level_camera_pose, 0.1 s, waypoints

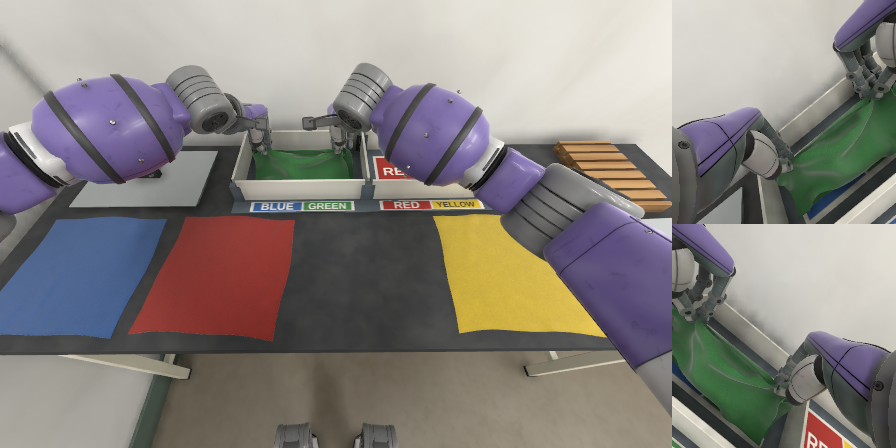R 4 377 489, -2 99 13, -16 -13 98, 0, tips 17 38 124, 21 52 126, 3 45 124, -13 47 121. L -162 379 488, 2 99 13, -13 14 -98, 0, tips 15 -38 124, 21 -51 125, 8 -51 126, -13 -47 122. Base. Head 0 54. Camera 468, 0 81 58, 100 0 0
R501594372498599513484487598000t500500500i500500500m500500500r500500500 L459595372502599513487514402000t500500500i500500500m500500500r500500500 B500500500 E500500

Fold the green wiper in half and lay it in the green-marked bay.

R501596374498599510483490598000t503535482i497474487m503492495 L459596374501600510487510401000t505463480i498521489m497512493 B501500500 E499499
